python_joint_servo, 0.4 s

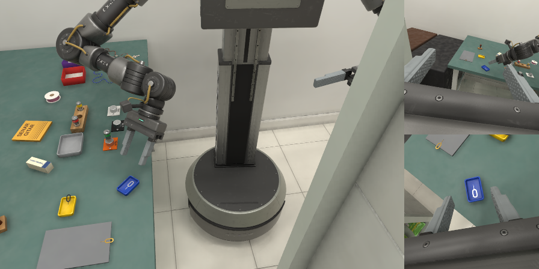R joints 15 55 -55 128 2 -92 -86, 435 -374 97, 56 -38 -74, -56 -83 0, 60. L joints 26 37 -17 120 -51 7 -123, 494 106 338, 29 -96 -7, -96 -28 -4, 110. Torso joints 824. Camera 995 -178 714, -72 0 -69, 1 100 -1
right.servo_j([0.270, 0.958, -0.957, 2.243, 0.028, -1.610, -1.502])
right.gripper.move(0.060)
left.servo_j([0.451, 0.643, -0.301, 2.091, -0.891, 0.130, -2.146])
left.gripper.move(0.110)
torso.move(0.824)

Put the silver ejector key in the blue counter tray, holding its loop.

right.servo_j([0.268, 0.956, -0.965, 2.245, 0.076, -1.610, -1.544])
left.servo_j([0.451, 0.644, -0.299, 2.091, -0.891, 0.132, -2.144])
